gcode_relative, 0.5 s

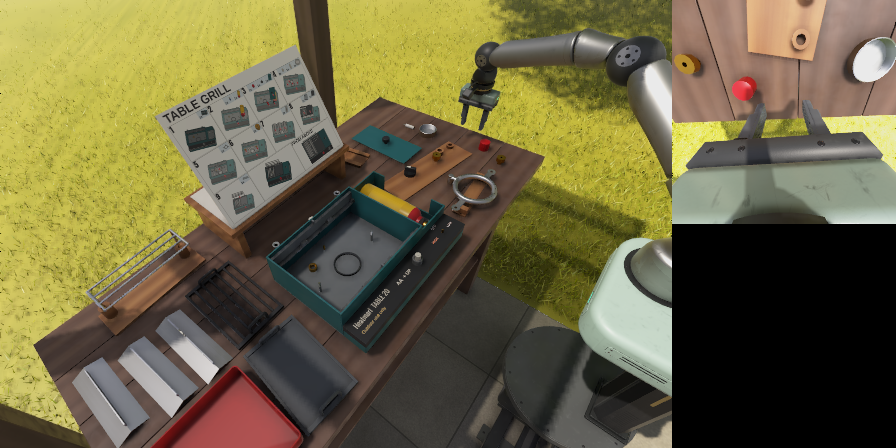R 654 -283 65, 0 0 -100, 100 5 0, 52. Base. Camera 259 778 775, 48 -46 -75, -74 -66 -7

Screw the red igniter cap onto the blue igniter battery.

G91 G1 X-52.9 Y14.5 Z-17.7 A0.4 B0.2 C10.3 S52.2
